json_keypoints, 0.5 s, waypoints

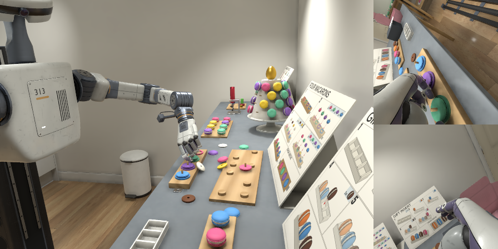R 350 -447 346, 62 73 -31, 77 -63 7, 96, tips 15 -12 123, 21 106 124, 4 106 125, -13 107 122, -28 104 102. L 502 206 23, 37 9 -92, 0 100 10, 27, tips 17 -17 107, 16 -74 107, 7 -44 64, -10 -42 57, -22 -41 52. Base. Camera 725 -673 377, -26 94 -24, 97 25 -7
{"right": {"points": [276.7, -533.6, 383.4, 305.5, -410.1, 342.3, 395.4, -483.0, 350.2], "thumb": [14.9, -12.0, 123.1], "index": [21.1, 105.6, 124.2], "middle": [3.9, 106.3, 125.3], "ring": [-12.6, 106.7, 121.6], "little": [-28.1, 104.4, 102.2]}, "left": {"points": [457.1, 195.5, 133.6, 501.6, 229.3, 24.9, 501.5, 182.7, 20.4], "thumb": [16.7, -17.5, 107.1], "index": [16.4, -74.3, 107.3], "middle": [6.6, -44.3, 63.7], "ring": [-10.1, -41.9, 56.7], "little": [-21.8, -41.3, 51.6]}, "base": [0.0, 0.0, 0.000]}

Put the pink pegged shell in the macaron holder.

{"right": {"points": [276.8, -533.6, 383.5, 305.6, -410.2, 342.3, 395.5, -483.1, 350.2]}, "left": {"points": [504.6, 184.1, 171.7, 549.3, 220.4, 63.3, 549.1, 169.0, 58.3], "thumb": [15.5, -14.7, 107.7], "index": [15.6, -78.5, 108.0], "middle": [6.6, -43.8, 73.3], "ring": [-10.0, -40.2, 63.2], "little": [-21.3, -39.0, 58.9]}, "base": [0.0, 0.3, 0.000]}
